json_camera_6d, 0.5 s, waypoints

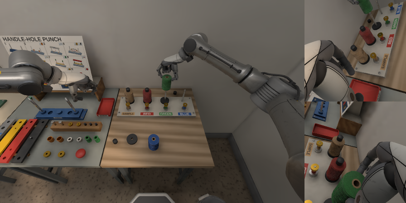R 81 -127 712, -6 76 65, -91 -31 29, 30, tips 14 18 124, 16 81 124, 7 48 68, -12 47 60. L -301 -23 593, 0 67 74, -71 53 -47, 24, tips 15 -23 122, 17 -79 124, 7 -47 80, -11 -43 71. Base. Head 0 48. Camera 649, 0 -67 -75
{"right": {"position": [0.081, -0.127, 0.712], "rotation": [-0.421, 0.574, -0.702, -0.905, -0.314, 0.286], "gripper": 0.030, "thumb": [0.014, 0.018, 0.124], "index": [0.016, 0.081, 0.124], "middle": [0.007, 0.048, 0.068], "ring": [-0.012, 0.047, 0.060]}, "left": {"position": [-0.301, -0.023, 0.593], "rotation": [0.709, 0.524, -0.472, -0.706, 0.529, -0.471], "gripper": 0.024, "thumb": [0.015, -0.023, 0.122], "index": [0.017, -0.079, 0.124], "middle": [0.007, -0.047, 0.080], "ring": [-0.011, -0.043, 0.071]}, "base": [0.000, 0.000, 0.000], "head": [-0.002, 0.837]}

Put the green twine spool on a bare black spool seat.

{"right": {"position": [0.082, -0.118, 0.723], "rotation": [-0.421, 0.574, -0.702, -0.905, -0.314, 0.286], "gripper": 0.015, "thumb": [0.013, 0.028, 0.123], "index": [0.018, 0.072, 0.122], "middle": [0.007, 0.048, 0.069], "ring": [-0.012, 0.047, 0.060]}, "left": {"position": [-0.301, -0.023, 0.594], "rotation": [0.708, 0.524, -0.472, -0.706, 0.529, -0.472], "gripper": 0.024, "thumb": [0.015, -0.023, 0.122], "index": [0.017, -0.079, 0.124], "middle": [0.007, -0.047, 0.080], "ring": [-0.011, -0.043, 0.071]}, "base": [0.000, 0.000, 0.000], "head": [-0.002, 0.837]}
